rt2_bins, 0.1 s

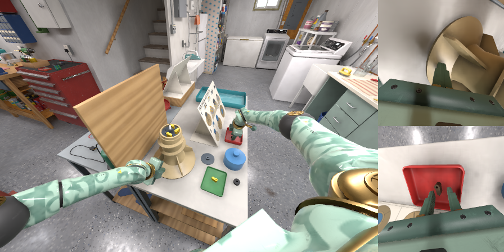R 520 -566 852, 19 -13 -97, -80 56 -23, 30. L 492 -69 851, 32 -49 -81, 45 -67 59, 0. Base. Head -26 41. Camera 119 -38 1454, 68 -34 -65, -44 -90 0

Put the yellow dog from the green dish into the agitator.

0 125 132 139 128 129 126 186 128 128 128 128 128 128 253 128 128 128 128 128
